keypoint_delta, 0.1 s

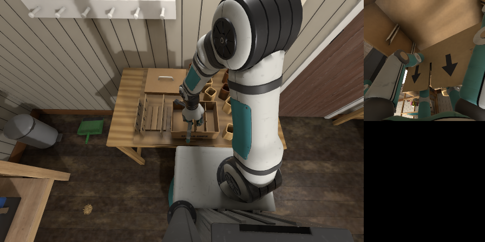R 70 774 350, 15 98 -14, 99 -15 2, 14, tips 0 -14 146, 113 -36 129, 9 12 147, -9 12 147, -113 -36 129. Base. Camera 902, 0 91 42, 100 0 0

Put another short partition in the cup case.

R503499504500498491491501491t500500500i500500501m500500500r500500500l501500501 B500500500
